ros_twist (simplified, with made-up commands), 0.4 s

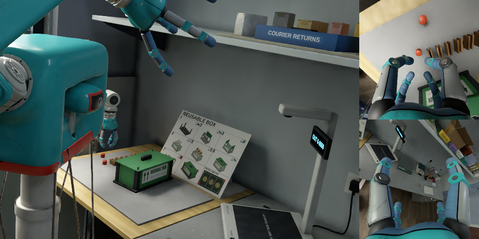R 409 -304 695, 75 51 -43, 54 -84 -4, 126, tips 0 -73 123, 72 0 123, 0 72 123, -72 0 123. L -13 690 109, 0 -1 -100, 25 97 -1, 33, tips 0 23 123, 24 0 123, 0 -23 123, -23 0 123. Base. Camera 486 -1010 730, -10 96 -26, 98 14 12

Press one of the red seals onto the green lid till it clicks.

right_twist: {linear: {x: 0.000, y: 0.000, z: 0.000}, angular: {x: 0.00, y: 0.00, z: 0.00}}
right_gripper: {position: 0.126}
right_thumb: {thumb_x: 0.000, thumb_y: 0.000, thumb_z: 0.000}
right_index: {index_x: 0.000, index_y: 0.000, index_z: 0.000}
right_middle: {middle_x: 0.000, middle_y: 0.000, middle_z: 0.000}
right_ring: {ring_x: 0.000, ring_y: 0.000, ring_z: 0.000}
left_twist: {linear: {x: -0.002, y: 0.001, z: -0.130}, angular: {x: 0.01, y: 0.00, z: -0.02}}
left_gripper: {position: 0.034}
left_thumb: {thumb_x: 0.000, thumb_y: 0.000, thumb_z: 0.000}
left_index: {index_x: 0.000, index_y: 0.000, index_z: 0.000}
left_middle: {middle_x: 0.000, middle_y: 0.000, middle_z: 0.000}
left_ring: {ring_x: 0.000, ring_y: 0.000, ring_z: 0.000}
cmd_vel: {linear: {x: 0.000, y: 0.000}, angular: {z: 0.000}}
